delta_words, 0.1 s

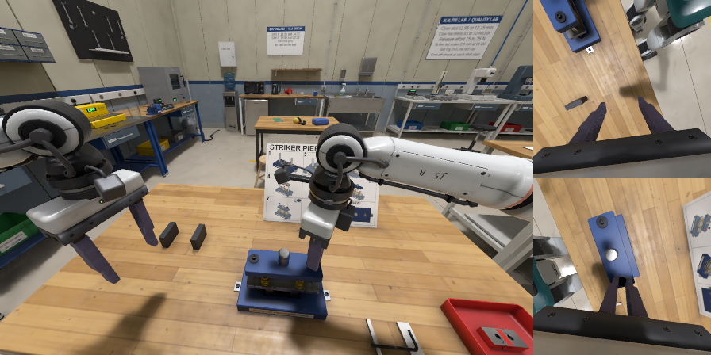R 106 353 245, 0 100 0, 52 0 86, 17. L -269 319 227, 0 100 0, -34 0 -94, 74. Base. Camera 499, 0 51 86, 100 0 0

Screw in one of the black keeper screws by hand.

R right 0 cw 12 close 17 L right 0 B500500500
